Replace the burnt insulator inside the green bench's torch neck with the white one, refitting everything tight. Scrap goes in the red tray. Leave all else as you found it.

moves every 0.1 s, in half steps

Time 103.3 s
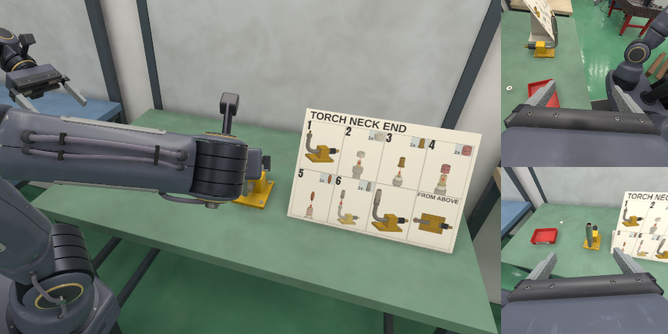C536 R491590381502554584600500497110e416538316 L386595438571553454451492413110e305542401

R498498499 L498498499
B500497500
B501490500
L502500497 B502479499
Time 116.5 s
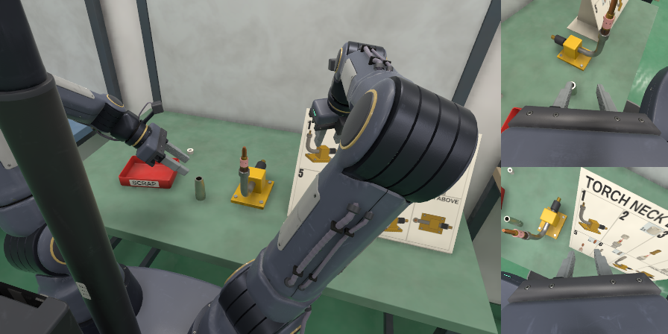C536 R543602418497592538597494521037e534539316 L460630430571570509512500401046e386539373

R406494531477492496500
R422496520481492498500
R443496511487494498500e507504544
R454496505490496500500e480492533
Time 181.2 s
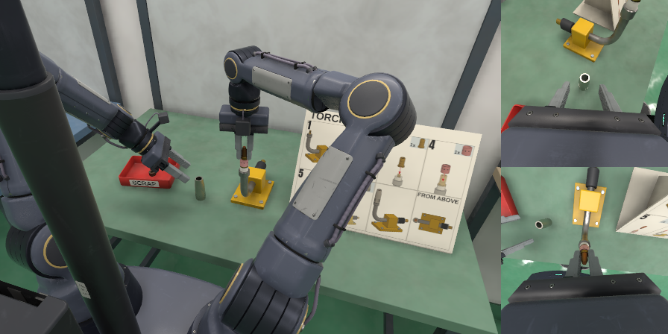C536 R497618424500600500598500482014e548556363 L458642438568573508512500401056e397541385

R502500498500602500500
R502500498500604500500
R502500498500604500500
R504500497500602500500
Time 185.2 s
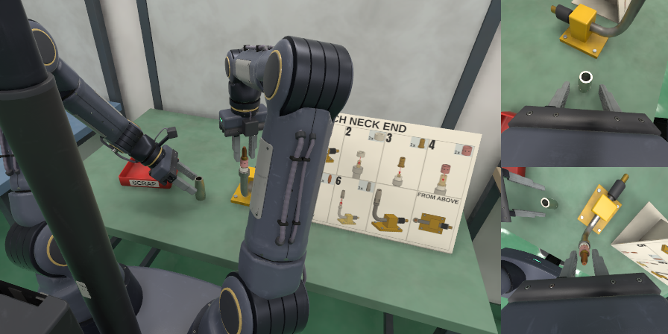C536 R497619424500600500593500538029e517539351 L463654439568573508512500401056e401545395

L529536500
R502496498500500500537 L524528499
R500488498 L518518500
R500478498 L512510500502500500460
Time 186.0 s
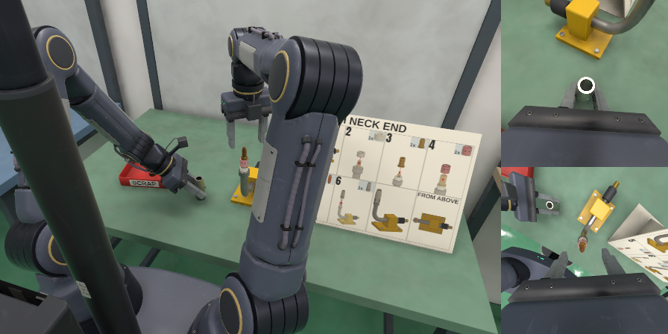C536 R500606424499600504593500536066e519538347 L468661439568573508512500401028e405550403

R550456494524510505500 L502498498
R566470493528512507500
R576482493530512506500
R580490492530512506500
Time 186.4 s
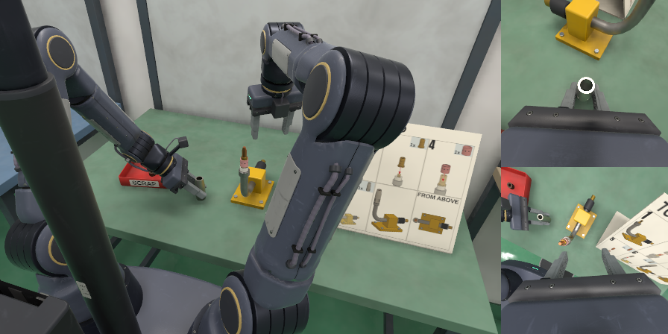C536 R515601423495596526596498527066e527537332 L468661439568573508512500401028e405550403

R580496492530512508500
R580498492530512508500
R582500492532514506500
R582502492532514506500
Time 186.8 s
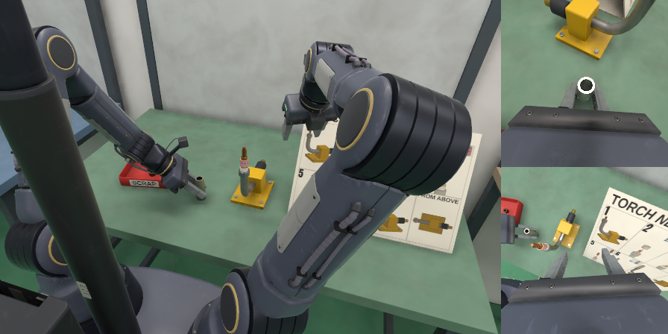C536 R533601422493587548598498517066e533539317 L468661439568573508512500401028e405550403

R576504493530512506500
R570504492525510505500
R550502494519508504500
R534500495513506504500
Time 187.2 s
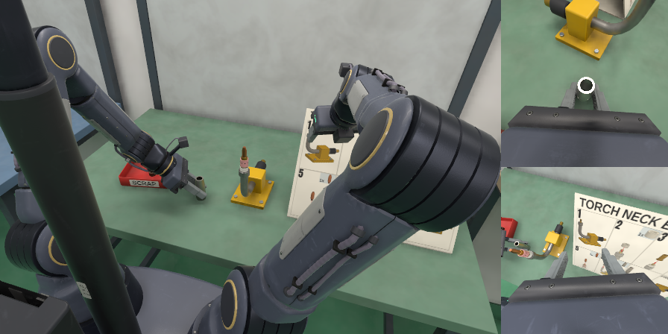C536 R546602421494577563599500510066e535540309 L468661439568573508512500401028e405550403

R514500497
hold
R500498498
hold
L500496498
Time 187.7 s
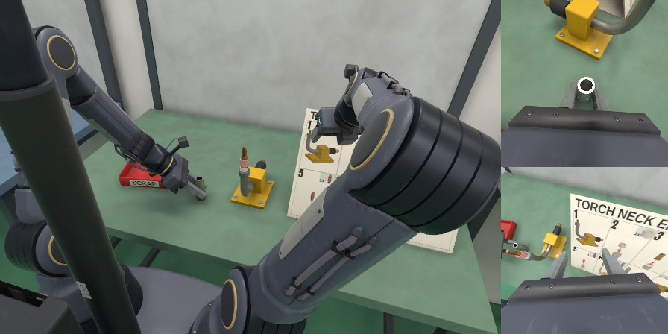C536 R547602421494577564600500510066e535541308 L468661439568573508512500401028e405550403

L500488498
L498476498
L500452498
L501430496
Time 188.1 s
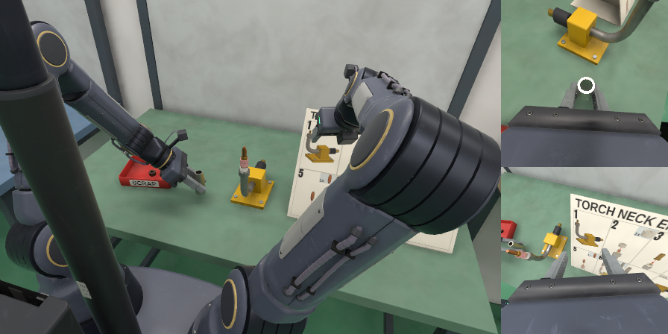C536 R547602421494577564600500510066e535541308 L468653439568573508512500401028e405547398

L505412495
L507402495
L511398494
L515398491
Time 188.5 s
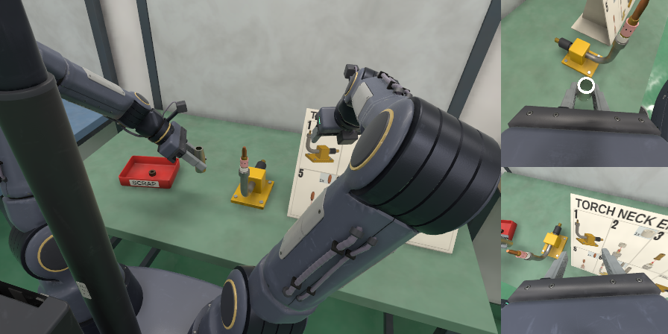C536 R547602421494577564600500510066e535540308 L470631438568573508512500401028e400539383

L520402490
L526404487
L533406483
L542410477500500500500
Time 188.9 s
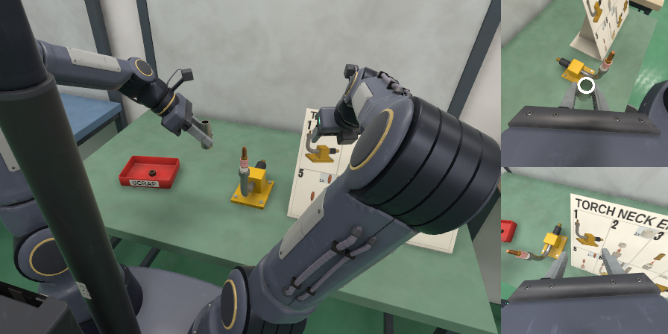C536 R547602421494577564600500510066e535540308 L477611435568573508512500401028e395537372

L554418473
L561430469
L568456464
L574478461e534494497
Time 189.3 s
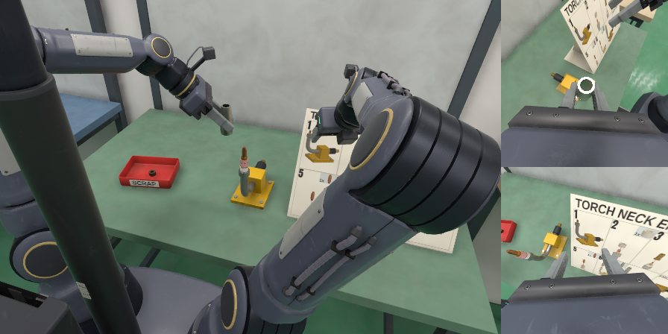C536 R547602421494577564600500509066e535540308 L491598428567573508512500401028e397536370

L561506467
L546526474
L522528487
L507518495
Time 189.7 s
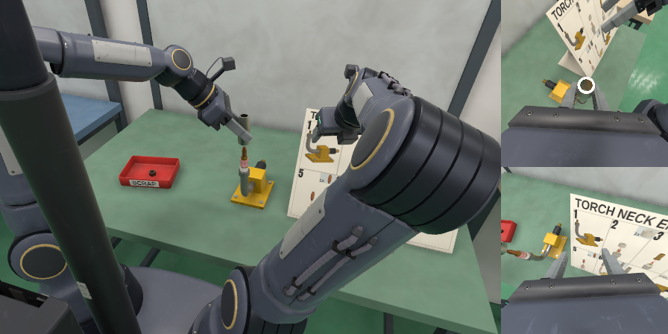C536 R548602421494577564600500510066e535540308 L500603424568573508512500401028e403536371

L499510496
hold
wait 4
L496498499
hold
